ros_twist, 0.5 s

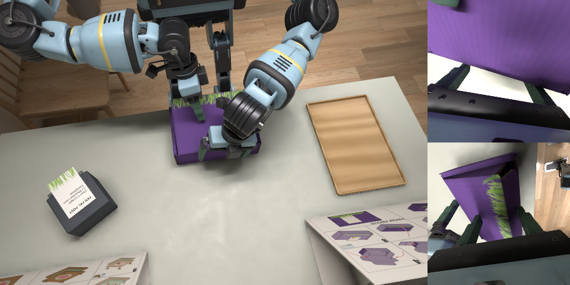R 397 -31 120, 23 17 -96, -97 1 -23, 71. L 524 13 59, 1 -22 -98, 2 98 -22, 110. Base. Camera 820 -48 784, -42 5 -91, 16 99 -2

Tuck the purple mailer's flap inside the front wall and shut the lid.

right_twist: {linear: {x: 0.012, y: -0.001, z: 0.017}, angular: {x: 0.00, y: 0.28, z: 0.02}}
right_gripper: {position: 0.070}
left_twist: {linear: {x: 0.000, y: 0.000, z: 0.000}, angular: {x: 0.00, y: 0.00, z: 0.00}}
left_gripper: {position: 0.110}
cmd_vel: {linear: {x: 0.000, y: 0.000}, angular: {z: 0.000}}
